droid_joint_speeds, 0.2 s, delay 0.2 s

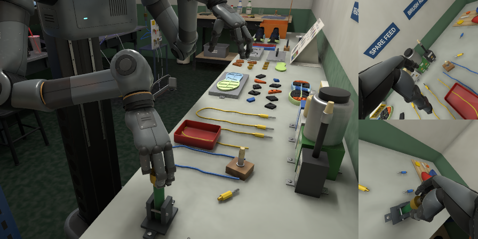R joints 12 28 -30 107 -4 -84 65, 565 -222 136, 3 0 -100, 88 -47 2, 43, tips 17 17 124, 26 77 125, 6 77 124, -13 40 66. L joints 12 27 -18 141 14 -108 36, 470 185 305, 0 0 -100, -100 0 0, 96, tips 17 13 122, 29 -106 123, 6 -107 125, -13 -41 67. Torso joints 808. Base. Camera 881 -530 487, -57 68 -46, 76 65 0

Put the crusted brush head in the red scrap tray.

[0.24, -0.37, 0.13, -0.43, -0.25, -0.56, 0.69, 0.55, 0.000, 0.000, 0.000, 0.000, 0.000, 0.000, 0.000, 0.000, 0.000, 0.000, 0.000, 0.000, 0.00, 0.00, -0.01, 0.02, -0.01, -0.02, 0.01, 0.00, 0.000, 0.000, 0.000, 0.000, 0.000, 0.000, 0.000, 0.000, 0.000, 0.000, 0.000, 0.000, -0.001, 0.000, 0.000, 0.00]
